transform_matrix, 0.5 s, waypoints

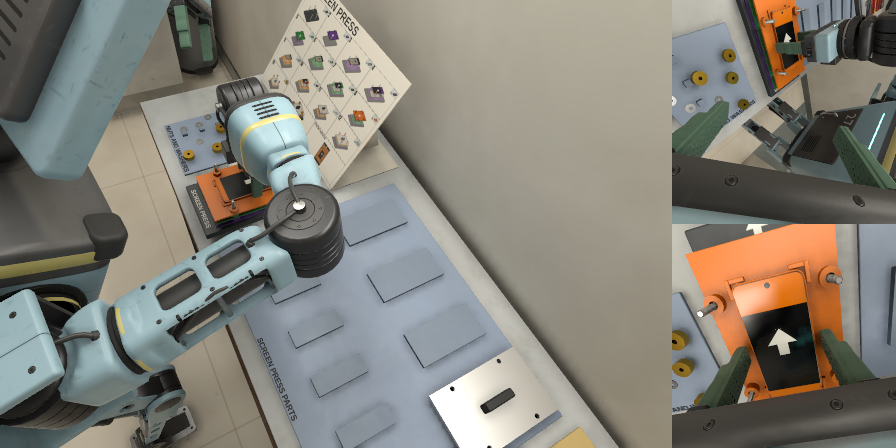R 466 35 909, 0 0 -100, -14 -99 0, 74. L 485 263 1069, -30 -69 -66, -50 -48 72, 110. Base. Camera 219 -501 1631, 39 39 -83, 81 -58 10
right matrix: 0.990 -0.140 0.001 0.466 -0.140 -0.990 0.003 0.035 0.000 -0.004 -1.000 0.909; gripper: 0.074
left matrix: 0.812 -0.502 -0.298 0.485 -0.547 -0.477 -0.687 0.263 0.203 0.721 -0.662 1.069; gripper: 0.110
base: 0.000 0.000 0.000

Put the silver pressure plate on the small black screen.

right matrix: 0.990 -0.140 0.001 0.477 -0.140 -0.990 0.004 -0.019 0.000 -0.004 -1.000 0.932; gripper: 0.070
